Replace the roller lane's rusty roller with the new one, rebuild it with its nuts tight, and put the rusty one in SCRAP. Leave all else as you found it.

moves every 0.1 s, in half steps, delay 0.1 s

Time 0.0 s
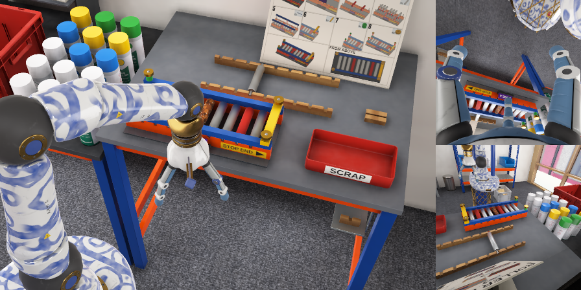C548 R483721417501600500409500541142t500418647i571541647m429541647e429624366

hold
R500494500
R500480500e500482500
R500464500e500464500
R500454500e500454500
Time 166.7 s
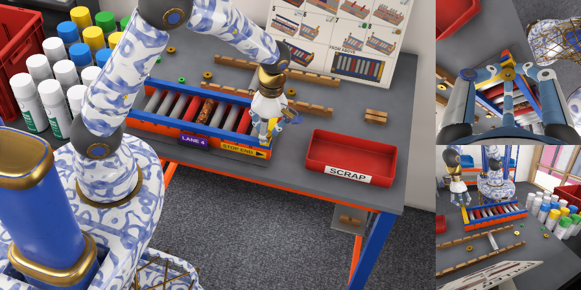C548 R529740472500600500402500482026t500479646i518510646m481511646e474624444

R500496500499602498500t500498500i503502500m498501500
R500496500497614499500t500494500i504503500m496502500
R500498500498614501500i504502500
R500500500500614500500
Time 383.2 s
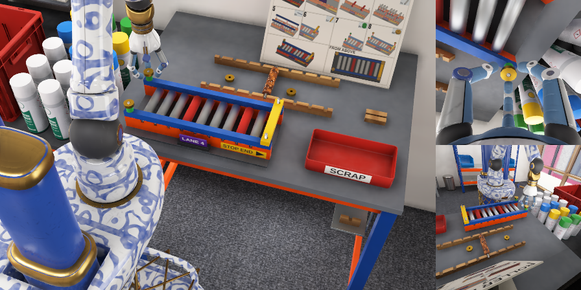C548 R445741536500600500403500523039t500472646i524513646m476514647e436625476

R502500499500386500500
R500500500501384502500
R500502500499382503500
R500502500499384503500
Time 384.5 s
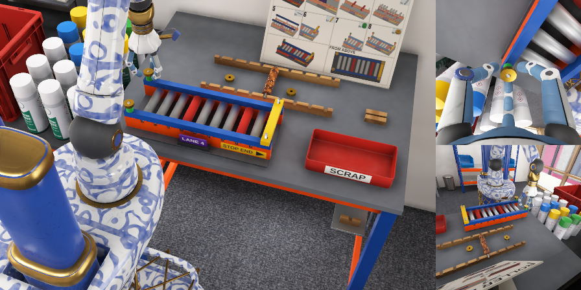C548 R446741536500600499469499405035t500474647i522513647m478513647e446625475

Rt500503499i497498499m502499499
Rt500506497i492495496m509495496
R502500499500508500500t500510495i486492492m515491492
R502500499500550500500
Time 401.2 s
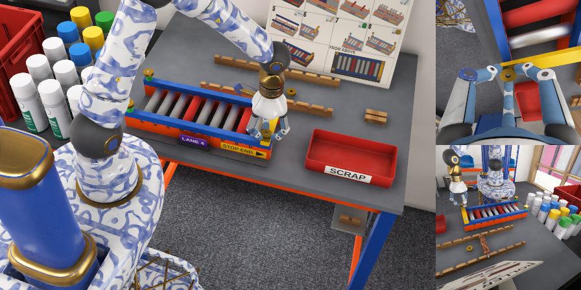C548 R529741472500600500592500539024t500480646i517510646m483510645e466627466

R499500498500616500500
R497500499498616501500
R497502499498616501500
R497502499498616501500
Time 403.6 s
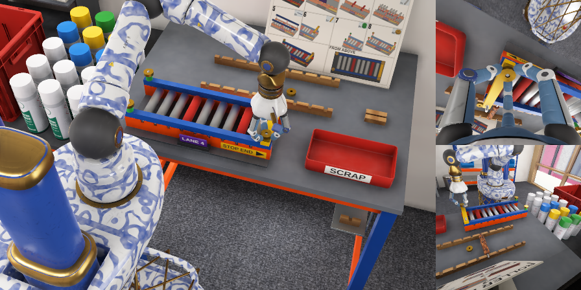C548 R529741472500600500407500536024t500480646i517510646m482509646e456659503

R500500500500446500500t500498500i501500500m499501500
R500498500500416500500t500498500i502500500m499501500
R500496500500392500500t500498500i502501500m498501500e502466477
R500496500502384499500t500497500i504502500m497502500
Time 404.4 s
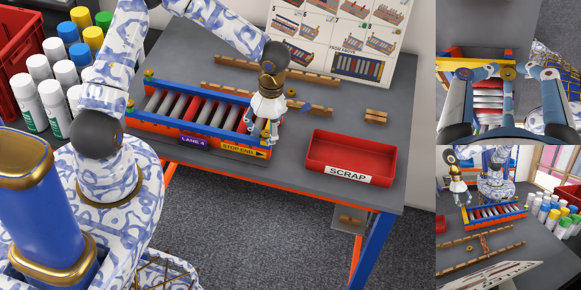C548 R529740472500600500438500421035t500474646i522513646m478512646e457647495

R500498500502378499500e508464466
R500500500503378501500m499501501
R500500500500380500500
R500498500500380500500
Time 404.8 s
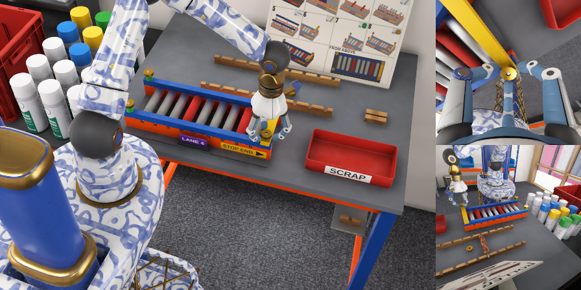C548 R529740472500600500512500401039t500473646i523514646m476514646e459639488

R500498500502378499500
R500498500503382501500e510476462
R500498500500380500500
R500498500500378500500
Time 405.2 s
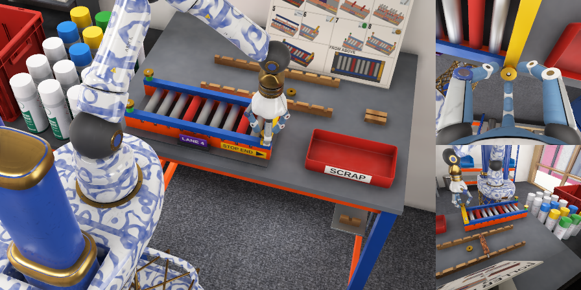C548 R529740472500600500590500456039t500473646i523514646m475514647e461633479

R500498500501380502500
R500500500501380502500
R501500502502380499500
R500498500502380499500e509488470
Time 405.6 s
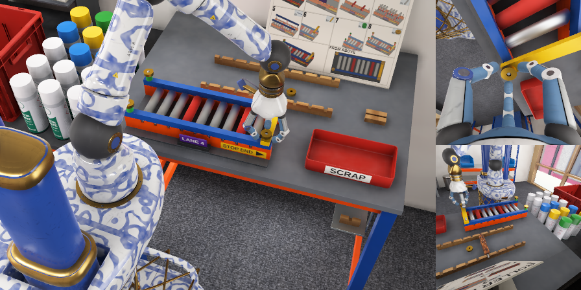C548 R529740472500600500590500543039t500473646i524514646m475514647e464629470

R500498500500380500500
R500500500500378500500
R500500500501380502500
R500498500501380502500
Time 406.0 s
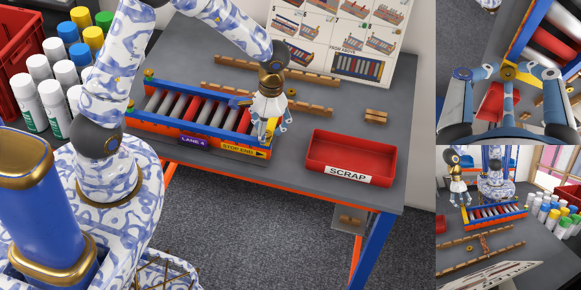C548 R529740472500600500524500597039t500473646i524514646m475514647e466626464

R500498500500380500500
R500498500502380499500
R499500498503382501500
R500502500501380502500
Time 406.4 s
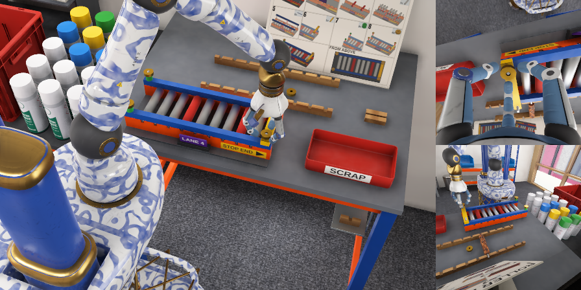C548 R529740472500600500440500580039t500473646i524514646m475514647e469625457

R500502500500380500500e508500483
R500502500502378499500
R498502501502388499500e517498457
R500500500500428500500
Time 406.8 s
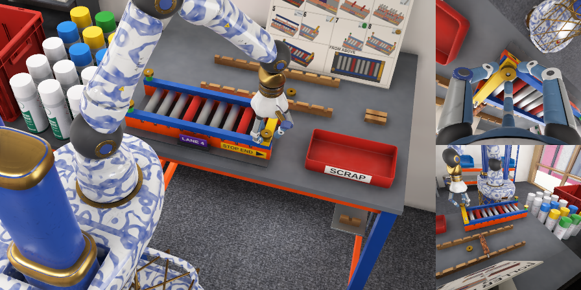C548 R529740472500600500400500503039t500473646i524514646m475514647e471625452

hold
hold
hold
Rt500502501i499499501m503498500
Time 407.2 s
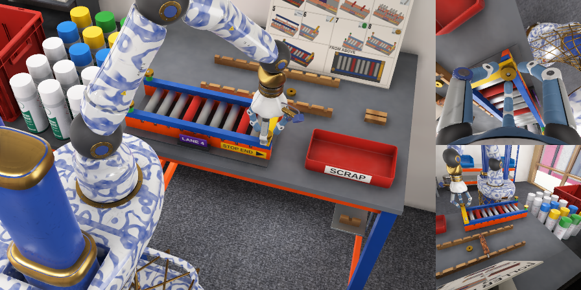C548 R529740472500600500404500472039t500473646i524514646m475514647e473624448

Rt500504501i497498501m505497500
R500500500t500504500i496498500
Rt500506500i495497500m505497500
Rt500501499i498499499m502499499
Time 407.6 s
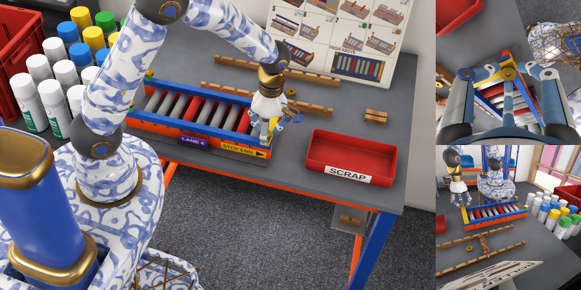C548 R529740472500600500404500472032t500476647i521512647m479512647e473624448

Rt500504499i495497498m506497498
Rt500508497i491495496m510494495
Rt500506498i493496497m507496497
R500500500500508500500t500506498i493496497m508495496
R500500500500548500500i493496497e503500493
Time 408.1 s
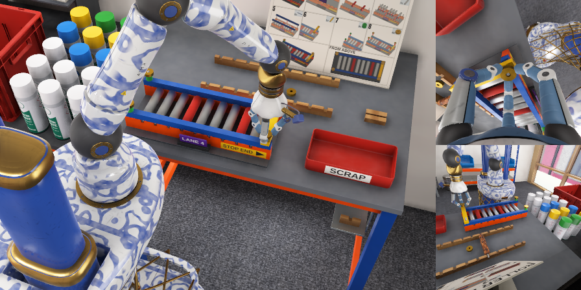C548 R529740472500600500404500473025t500480646i517510646m483511646e473624448

R500500500500590500500
R499500498500612500500i491496496m508494496
R500500500500618500500t500507497i490495496m510493496
R500500500500618500500t500509496i490494495m511493495
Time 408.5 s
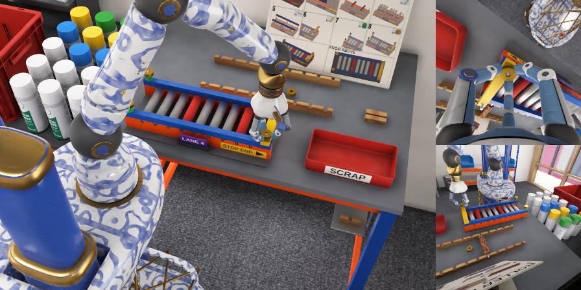C548 R529740472500600500407500537024t500480646i517510646m483510646e472624449

R500500500498618501500i489494495
R499500498498616501500m511492494
R499500498498616501500
R499500498498616501500
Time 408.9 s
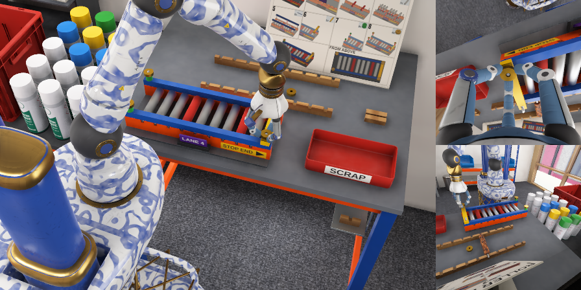C548 R529740472500600500458500591024t500480646i517510646m483511646e470625454

R500500500498616501500
R500500500499616498500
R499500498499618498500
R499500498498618501500e486508533
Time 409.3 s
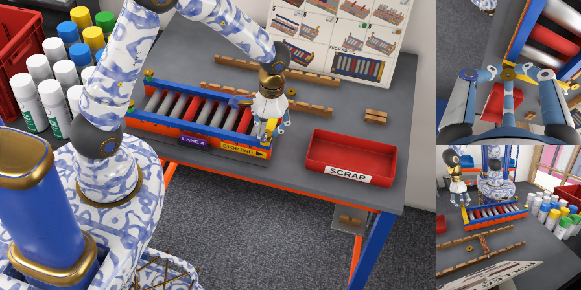C548 R529740472500600500551500586024t500480646i517510646m483510646e469625459

R499500498498618501500
R497500499498618501500
R497500499500618500500
R497500499500616500500
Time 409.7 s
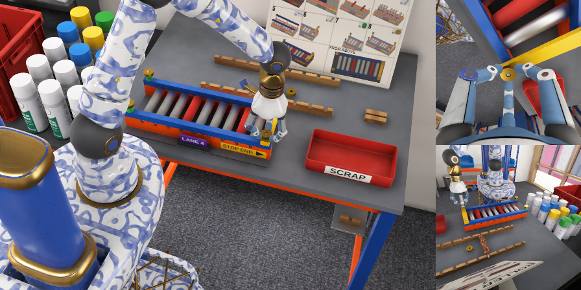C548 R529740472500600500599500516024t500480646i517510646m483511646e466627465

R497500499498616501500
R498500501498616501500
R498500501497618499500e486518543
R497500499497618499500
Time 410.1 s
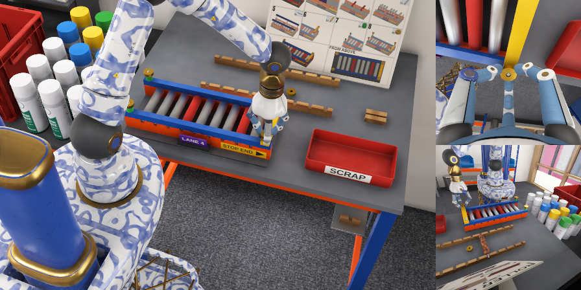C548 R529740472500600500577500436024t500480646i517510646m483511646e464630472

R497500499500618500500
R499500498500616500500
R499502498498618501500
R500502500498618501500e488534547
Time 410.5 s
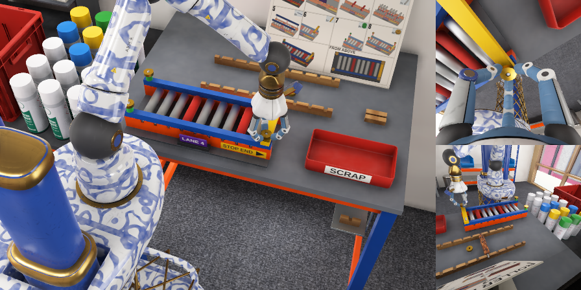C548 R529741472500600500500500400024t500480646i517509646m484510646e461634480

R500500500498618501500
R500500500498618501500
R499502498498618501500
R499502498497616499500e489544544
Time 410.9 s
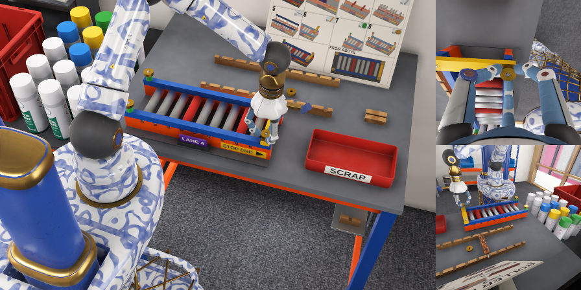C548 R529741472500600500431500428023t500480646i517509646m483510646e459641489

R499500498497616499500e490550546
R499500498500612500500
R501502497500606500500e496552537
R501500497500572500500e499552534
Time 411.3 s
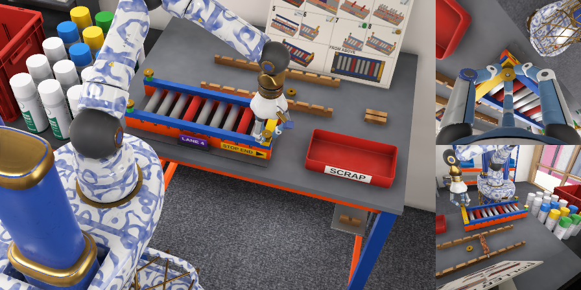C548 R529741472500600500400500504023t500479646i516509646m483510646e457650497

R500500500498530501500
hold
Rt500506497i495496497m507494496
Rt500506498i495496498m507495497
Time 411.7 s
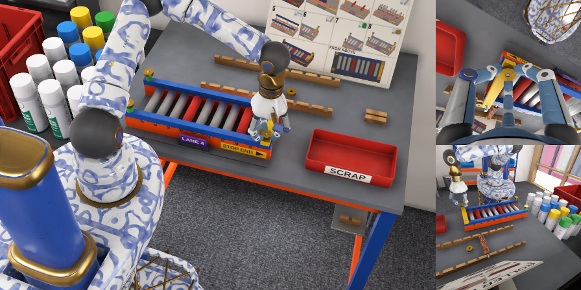C548 R529741472500600500407500536023t500480646i516510646m482510646e456657502

R499500498500494500500t500503499i498498499m503498499
R500500500500486500500t500499500i499500500m500501500
R500500500500470500500i501500500m499501500
R500500500500452500500t500498500i502501500m499501500
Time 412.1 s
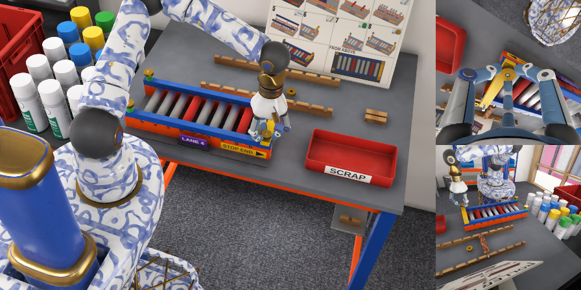C548 R529741472500600500404500529026t500478646i516511646m481510646e456656502

R500498500500424500500t500498500m498501500
R500496500502398499500t500496500i505502500m496502500e502468477
R500496500503384501500t500495500i505502500m496503500
R500496500500380500500t500497500i505502500
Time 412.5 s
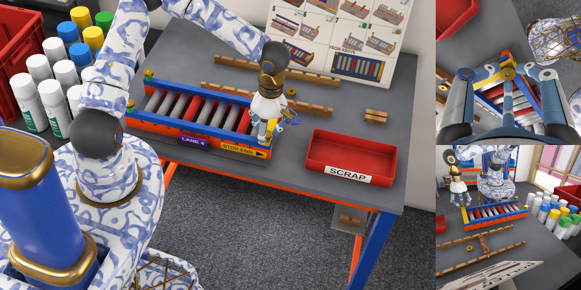C548 R529740472500600500405500468033t500475646i520512646m479512646e457651498

R500498500500380500500
R500498500502380499500m499501500e506464467
R502498499502382499500
R500498500500382500500
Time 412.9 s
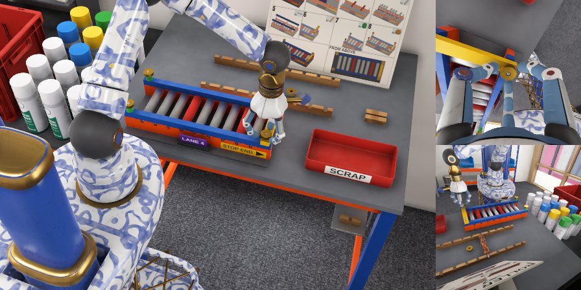C548 R529740472500600500466500406039t500472646i524514646m476514647e458642491

R500498500500382500500
R500500500502380499500
R500500500503380501500
R500498500501380502500e511478463
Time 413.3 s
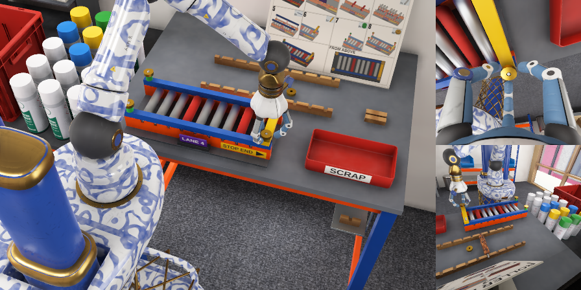C548 R529740472500600500551500414039t500472646i524514646m476514647e460635482

R502498499500382500500
R500500500502382499500
R500500500502380499500
R500498500500380500500
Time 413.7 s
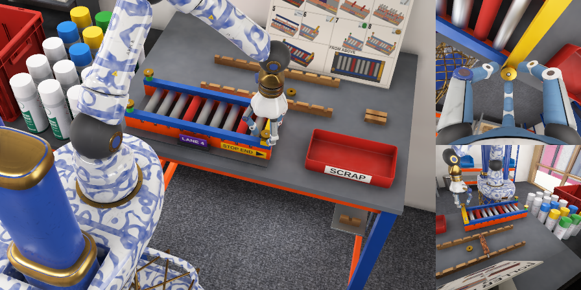C548 R529740472500600500596500473039t500472646i524514646m476514647e463630474

R500498500500380500500
R500500500501380502500
R500500500501380502500e511492473
R500498500500380500500
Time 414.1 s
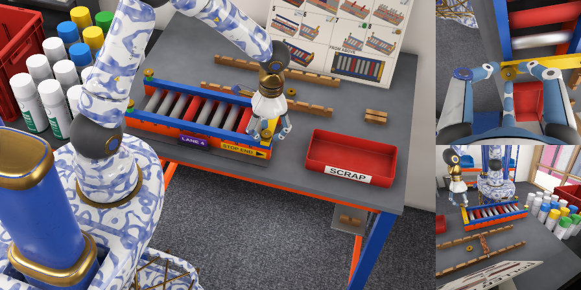C548 R529740472500600500575500566039t500472646i524514646m476514647e465627466

R500498500502378499500
R500500500501380502500
R500500500501380502500
R500500500500382500500
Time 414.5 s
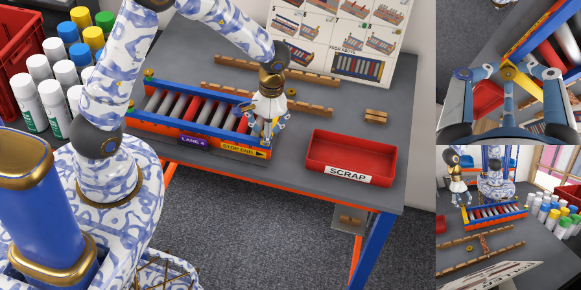C548 R529740472500600500495500600039t500472646i524514646m476514647e468626460

R499498498502382499500
R500500500502380499500
R500500500500380500500
R500500500500380500500e509500482
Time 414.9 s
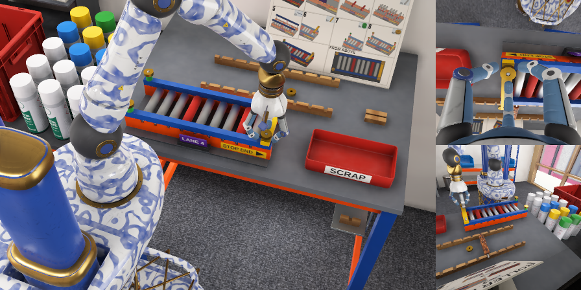C548 R529740472500600500420500560039t500472646i524514646m476514647e470624454

R500502500501380502500
R500504500501382502500e516500467
R500502500502422499500
R499500498502468499500
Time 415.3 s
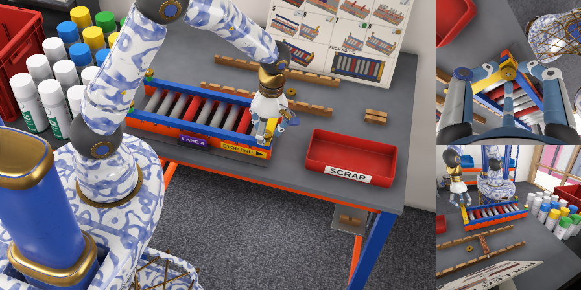C548 R529741472500600500401499487039t500472646i524514646m476514647e473625449

hold
hold
R502500499t500501500m501499500
R500500500500500500500t500504500i497498500m504497500
hold
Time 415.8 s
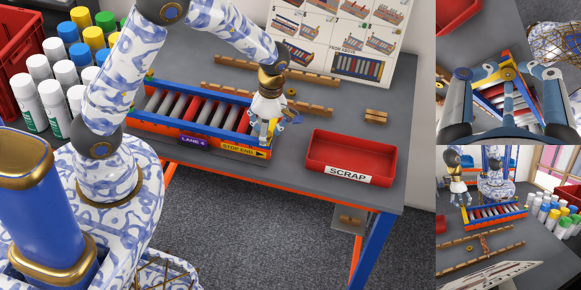C548 R529741472500600500404500473039t500473646i524514646m476514647e473624447

Rt500504500m504497500
Rt500504500i497498500m504498500
Rt500504500i497498500m504498500
Rt500499500
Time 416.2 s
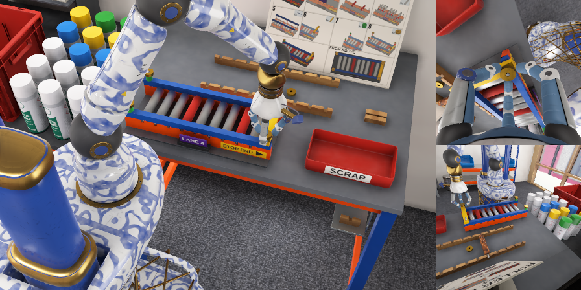C548 R529741472500600500404500473030t500478646i521512646m481511647e473624447

Rt500501500m501499500
Rt500504499i497498499m505497498
Rt500509497i492496497m510494495
R502500499500504500500t500510496i489494495m513492493e503502493
R502500499500538500500t500507497i494496497m509495495e503502491
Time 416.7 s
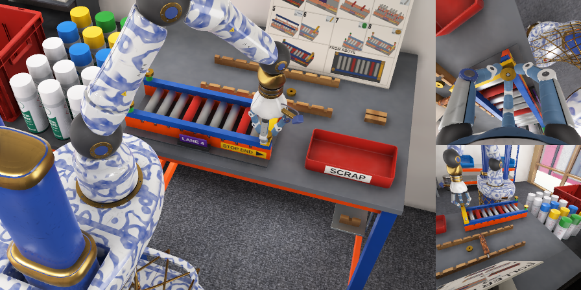C548 R529741472500600500404500473025t500479647i518510646m483510647e473624447

R500498500500584500500i494496497
R499498498498610501500t500507497i492496496m510494495
R499500498498616501500t500508496i491495495m511493494
R499500498498618501500t500509496i490495495m512493494
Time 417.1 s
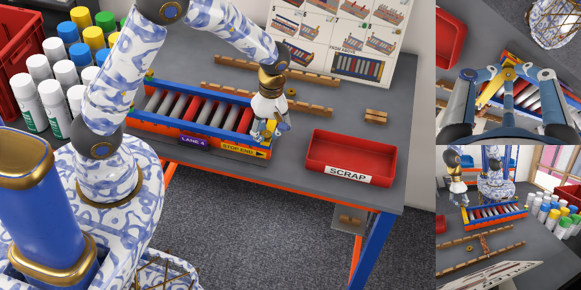C548 R529741472500600500403500523024t500479646i517510646m483510646e473625448

R499498498499618498500
R499498498499618498500
R499500498498618501500
R499500498498618501500
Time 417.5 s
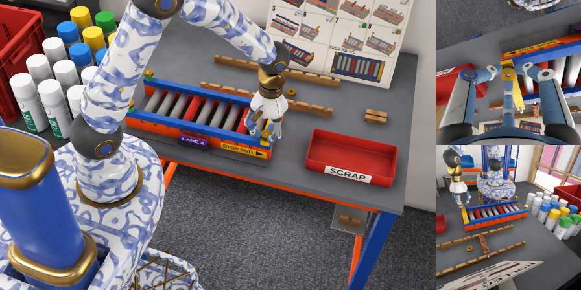C548 R529741472501600500454500589024t500480646i517510645m483510646e471625453

R497498499498616501500
R497500499500616500500
R498500501500618500500
R498498501498618501500
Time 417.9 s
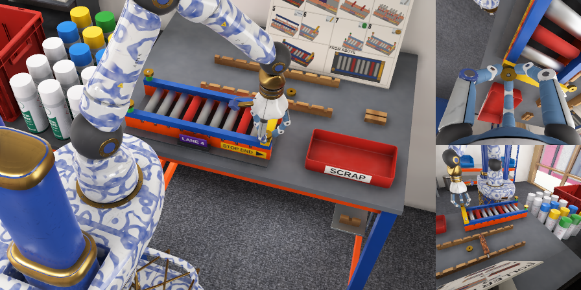C548 R530741472500600500538500593024t500480646i517510645m483510646e469625458

R498500501498618501500
R498500501500618500500
R498500501499616498500e486508536
R498500501498616501500
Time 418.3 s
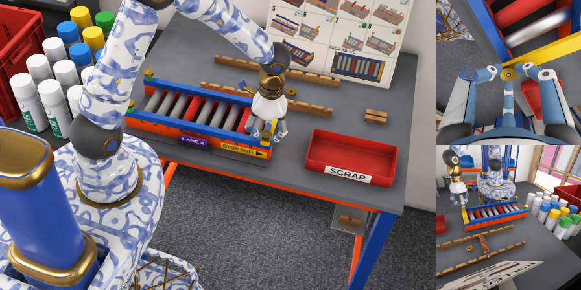C548 R529741472500600500598500521024t500480646i517510645m483510646e467627463

R498500501498618501500
R498500501500616500500
R498500501499618498500
R500500500497618499500i489495495m511492495
